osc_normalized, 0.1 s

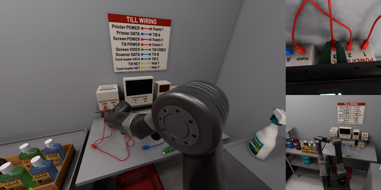R 22 596 969, 13 49 -87, -97 25 0, 11. Base. Head 60 24. Camera -124 83 1426, 46 79 -41, 86 -51 0

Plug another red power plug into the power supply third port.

[0.004, 0.002, -0.005, 0.000, 0.000, 0.000, 1.00, 0.000, 0.000, 0.000, 0.000, 0.000]
